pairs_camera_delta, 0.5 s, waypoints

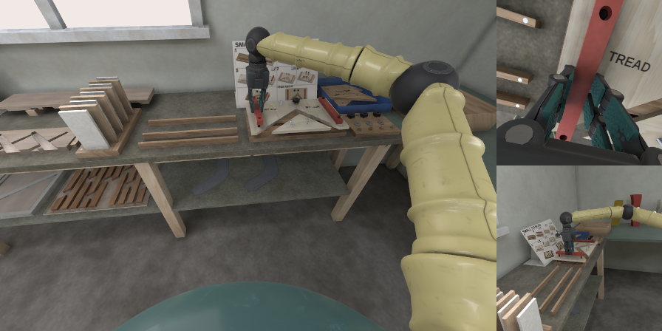R 34 -248 822, 0 71 71, 99 -8 8, 23. Base. Head -2 45. Camera 494, 0 -71 -71

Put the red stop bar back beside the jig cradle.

position x=-1 y=+16 z=+16 rotation rx=+0.2 ry=+0.2 rz=-0.2 grip=-10 | base forward=+0 left=+0 turn_left=+0.0
